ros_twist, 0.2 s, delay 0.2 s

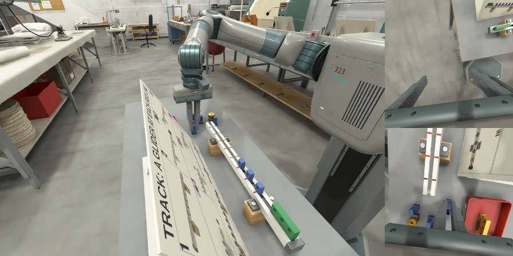R 556 -195 33, 0 0 -100, 100 5 0, 11. L 348 492 240, 0 0 -100, 0 -100 0, 128. Base. Camera 686 381 416, -18 -82 -55, -97 23 -3

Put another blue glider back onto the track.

right_twist: {linear: {x: -0.131, y: 0.016, z: 0.103}, angular: {x: 0.00, y: 0.00, z: 0.00}}
right_gripper: {position: 0.000}
left_twist: {linear: {x: 0.000, y: 0.000, z: 0.000}, angular: {x: 0.00, y: 0.00, z: 0.00}}
left_gripper: {position: 0.128}
cmd_vel: {linear: {x: 0.000, y: 0.000}, angular: {z: 0.00}}
